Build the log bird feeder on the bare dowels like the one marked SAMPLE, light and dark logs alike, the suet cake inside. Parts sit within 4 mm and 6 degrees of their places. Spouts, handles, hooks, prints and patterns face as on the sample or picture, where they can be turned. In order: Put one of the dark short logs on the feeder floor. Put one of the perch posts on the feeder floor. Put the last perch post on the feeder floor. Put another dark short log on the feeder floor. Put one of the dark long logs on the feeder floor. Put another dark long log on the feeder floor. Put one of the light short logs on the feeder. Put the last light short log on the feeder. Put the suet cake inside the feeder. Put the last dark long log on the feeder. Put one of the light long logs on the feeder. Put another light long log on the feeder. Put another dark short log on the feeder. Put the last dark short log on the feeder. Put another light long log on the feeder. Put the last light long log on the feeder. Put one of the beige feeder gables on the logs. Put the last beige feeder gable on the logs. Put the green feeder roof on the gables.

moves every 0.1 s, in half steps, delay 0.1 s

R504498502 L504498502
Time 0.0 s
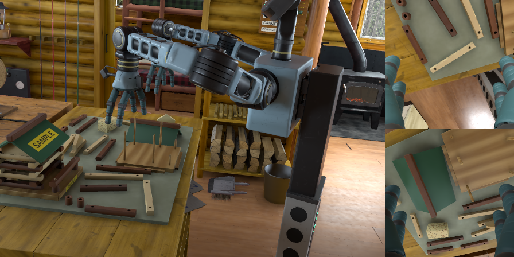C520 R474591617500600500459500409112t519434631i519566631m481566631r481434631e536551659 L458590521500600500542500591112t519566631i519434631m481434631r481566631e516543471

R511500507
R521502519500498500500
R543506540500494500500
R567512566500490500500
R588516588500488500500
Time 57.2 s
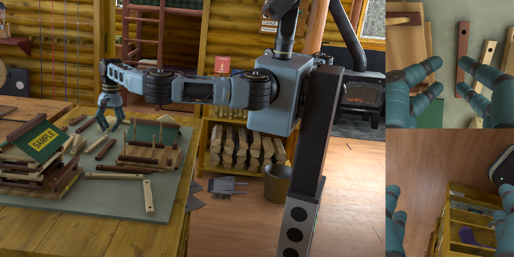C520 R604624744500600500520500402112t519434631i519566631m481566631r481434631e648568681 L431626589500600500401500511025t519521631i519480631m481480631r481520631e481570530

L464574504
L471572503
L481558502
L492534499
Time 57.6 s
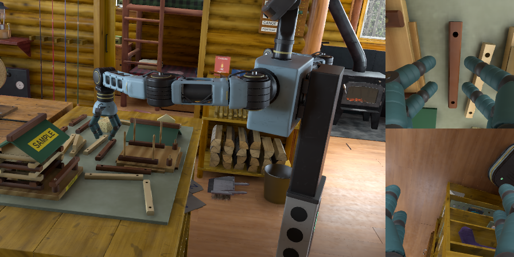C520 R604624744500600500520500402112t519434631i519566631m481566631r481434631e648568681 L426637590500600500401500511032t519524631i519476631m481476631r481524631e482575538

hold
hold
hold
hold
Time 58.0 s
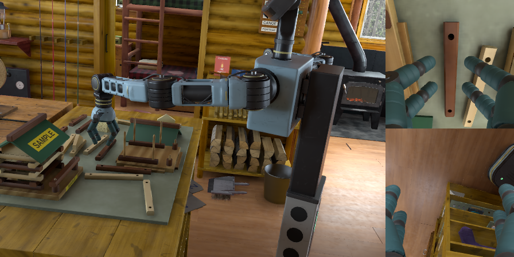C520 R604624744500600500520500402112t519434631i519566631m481566631r481434631e648568681 L426640590500600500401500511032t519524631i519476631m481476631r481524631e482576539

L500514497
L500528497
L500548497501502502500
L500560497
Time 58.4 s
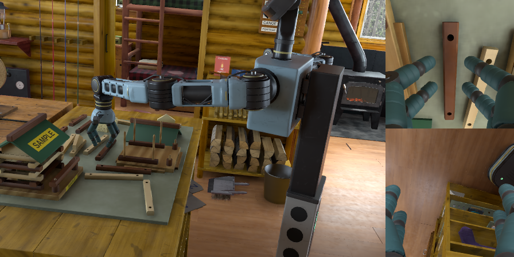C520 R604624744500600500520500402112t519434631i519566631m481566631r481434631e648568681 L425643590500600500401500512032t519524631i519476631m481476631r481524631e483578540

L500556497
L502542499
L503524497
hold
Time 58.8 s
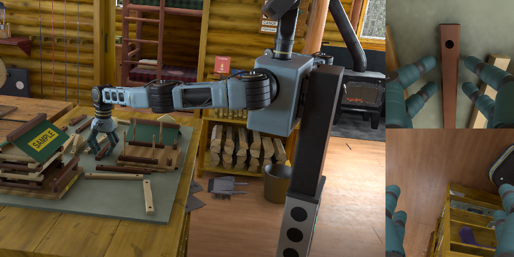C520 R604624744500600500520500402112t519434631i519566631m481566631r481434631e648568681 L425651590499600501401499512032t519524631i519476631m481476631r481524631e484581542

L502504496
hold
Lm500499500
hold
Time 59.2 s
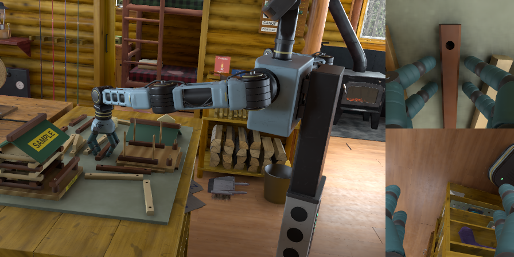C520 R604624744500600500520500402112t519434631i519566631m481566631r481434631e648568681 L425651590499600501401499512032t519524631i519476631m481476631r481524631e484581542

Lt500494500i500506500m500506500r500494500
Lt500497500i500502500m500502500r500498500
L500504497t500493498i500511497m500511497r500489497
Lt500488496i500521493m500521493r500481493
Lt500485494i500526490m500525490r500476490
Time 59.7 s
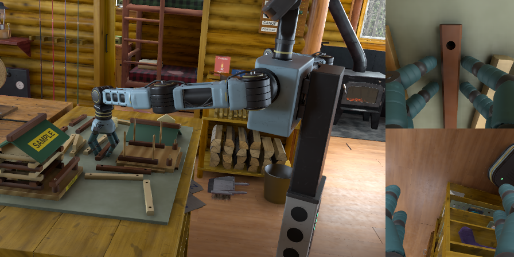C520 R604624744500600500520500402112t519434631i519566631m481566631r481434631e648568681 L425651590499600501401499512022t519518630i519481630m481482630r481518630e484581543

Li500521492
L500500497
L500492497t500489496i500519492
L500478497
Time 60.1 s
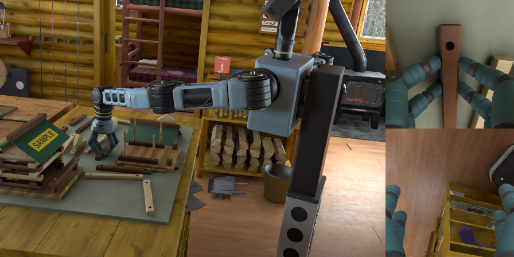C520 R604624744500600500520500402112t519434631i519566631m481566631r481434631e648568681 L425651590499600501401499512016t519516629i519484630m481484630r481516630e484581542

L502450496
L505420496
L513392494
L528378493
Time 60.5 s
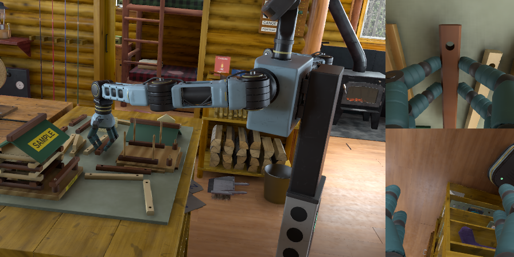C520 R604624744500600500520500402112t519434631i519566631m481566631r481434631e648568681 L425641590499600501401499512016t519516629i519484630m481484630r481516630e482577538

L547374488499498498500
L567378484
L589392479
L606406475
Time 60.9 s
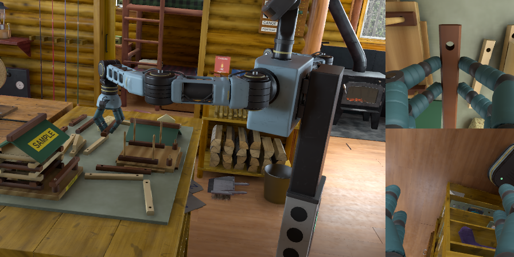C520 R604624744500600500520500402112t519434631i519566631m481566631r481434631e648568681 L434622589499600500401499511016t519516629i519484630m481484630r481516630e481569526

L619424472500498497500
L630440469
L637458468
L640476468497498497500
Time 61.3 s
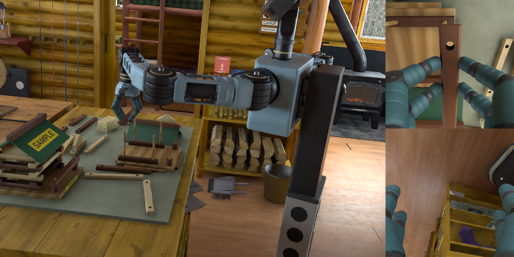C520 R604624744500600500520500402112t519434631i519566631m481566631r481434631e648568681 L453612584498600501401498511016t519516629i519484630m481484630r481516630e482566513

L634496470
L621514473
L589528479500498497500
L557534484
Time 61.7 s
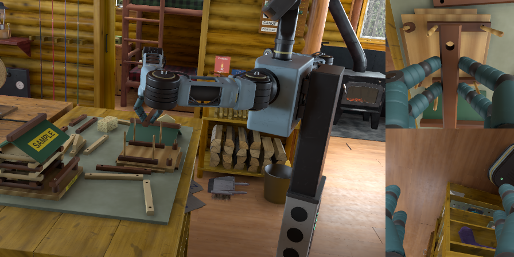C520 R604624744500600500520500402112t519434631i519566631m481566631r481434631e648568681 L472613580498600500400498510016t519516629i519484630m481484630r481516630e484566505

L529528492
hold
hold
hold
